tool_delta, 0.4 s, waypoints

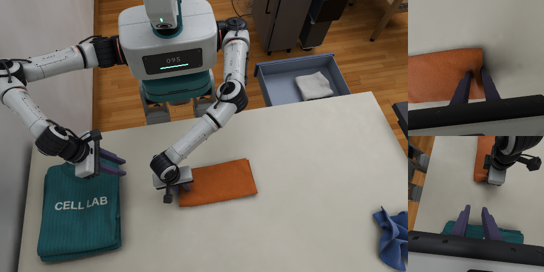R -289 880 340, 42 91 7, 17 0 -99, 30. L -98 1056 320, 15 99 3, -97 15 -16, 28. Base. Camera 1871, -2 89 46, 100 2 0

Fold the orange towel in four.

R500500500500500500500 L500495504500500500493 B500500500
